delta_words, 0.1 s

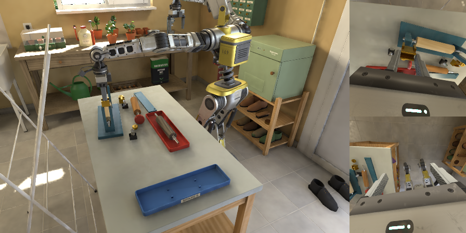R 12 308 1770, 0 100 0, 76 0 64, 110. L -345 499 1035, 0 100 0, -28 0 96, 37. Base. Camera 720, 0 51 86, 100 0 0

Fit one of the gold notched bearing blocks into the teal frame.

R right 0 L down 26 tipaway 0 close 37 B500500500
